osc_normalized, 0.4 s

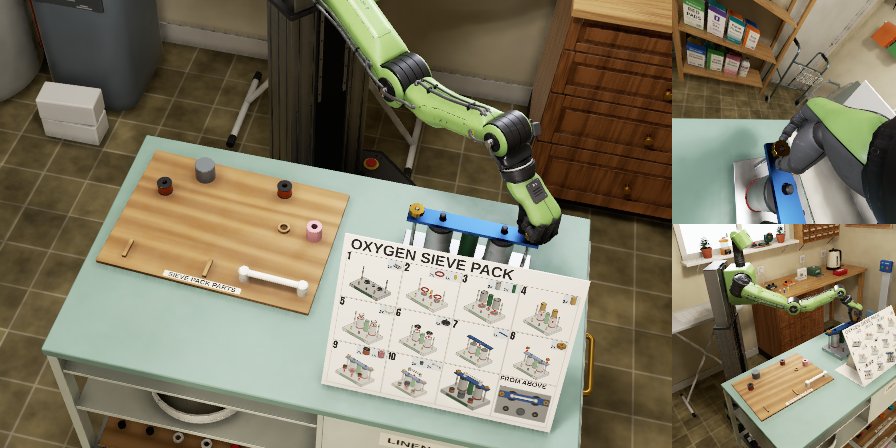R 756 -124 150, 0 0 -100, 100 7 0, 12, tips 9 27 125, 19 65 125, 7 44 70, -10 42 62. Base. Camera 1391 -1108 1500, -49 39 -78, 58 81 4

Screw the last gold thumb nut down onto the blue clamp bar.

[0.000, 0.000, 0.000, 0.000, 0.000, 0.000, 0.62, -0.015, -0.115, 0.022, -0.022, 0.115, 0.026, 0.000, 0.000, 0.000, 0.000, 0.000, 0.000, 0.000, 0.000, 0.000]
